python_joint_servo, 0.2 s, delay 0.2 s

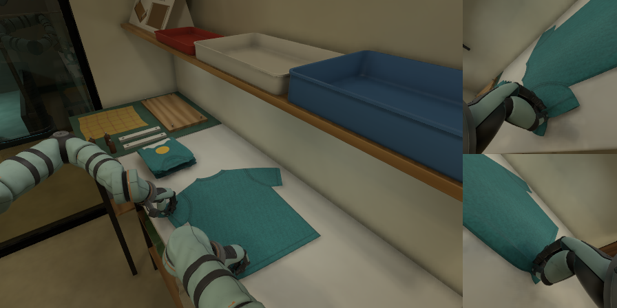R joints 113 47 -95 111 -156 90 -102, 578 -47 12, 5 0 -100, 99 -9 5, 0, tips 13 37 101, 17 48 103, 3 46 102. L joints 76 69 -58 129 86 -119 139, 529 217 12, -1 0 -100, -91 -42 1, 0, tips 14 -37 101, 17 -49 103, 4 -46 102. Torso joints 95. Base. Camera 373 -345 609, 47 67 -57, 82 -58 -1
right.servo_j([1.966, 0.813, -1.653, 1.935, -2.719, 1.577, -1.778])
right.gripper.move(0.000)
right.move_thumb(0.013, 0.037, 0.101)
right.move_index(0.017, 0.048, 0.103)
right.move_middle(0.003, 0.046, 0.102)
left.servo_j([1.335, 1.209, -1.014, 2.253, 1.497, -2.083, 2.430])
left.gripper.move(0.000)
left.move_thumb(0.014, -0.037, 0.101)
left.move_index(0.017, -0.049, 0.103)
left.move_middle(0.004, -0.046, 0.102)
torso.move(0.095)
base.move(0.000, 0.000, 0.000)

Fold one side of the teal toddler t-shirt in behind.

right.servo_j([1.964, 0.813, -1.652, 1.924, -2.716, 1.568, -1.784])
right.move_thumb(0.017, 0.061, 0.087)
right.move_index(0.016, 0.029, 0.094)
right.move_middle(0.004, 0.039, 0.100)
left.servo_j([1.331, 1.210, -1.009, 2.240, 1.488, -2.069, 2.409])
left.move_thumb(0.017, -0.062, 0.086)
left.move_index(0.017, -0.029, 0.094)
left.move_middle(0.004, -0.040, 0.100)
